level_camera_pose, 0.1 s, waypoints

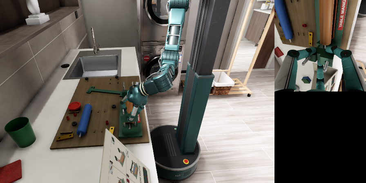R -46 534 594, -34 94 -2, 83 30 -47, 33, tips 0 -24 152, 23 14 154, -20 12 154. Base. Camera 672, -1 56 83, 100 2 0
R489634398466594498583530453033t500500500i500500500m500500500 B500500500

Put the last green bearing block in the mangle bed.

R489641398465594499584530454019t500497501i497498499m505497498
